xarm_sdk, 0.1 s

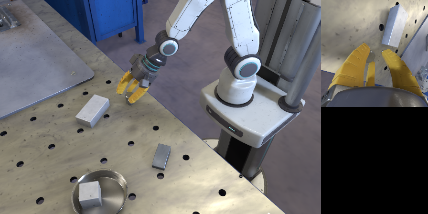R 430 -196 46, 52 -28 -81, 72 -37 59, 36. Camera 791 440 747, -43 -53 -73, -78 63 0
arm.set_servo_cartesian([429.9, -195.8, 46.5, 143.8, 0.2, 62.3])
arm.set_gripper_position(303)

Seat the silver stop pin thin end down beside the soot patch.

arm.set_servo_cartesian([429.6, -195.6, 41.6, 143.8, 0.2, 62.4])
arm.set_gripper_position(260)
